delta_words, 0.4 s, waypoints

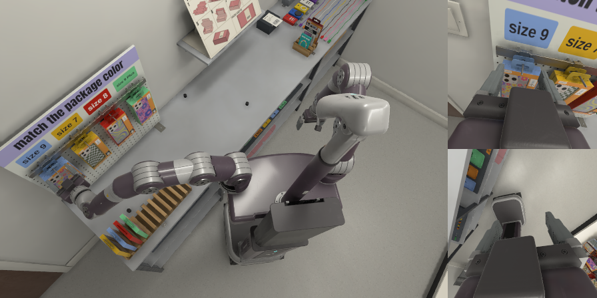R 447 1220 689, 0 100 0, 99 0 11, 94. L -601 1034 358, -78 17 60, 61 -2 79, 74. Base. Camera 1435, 2 91 42, 100 -2 0

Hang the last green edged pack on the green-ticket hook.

R right 1 near 1 tipaway 0 L right 72 down 52 near 33 tipaway 5 ccw 23 tipright 1 B500500500
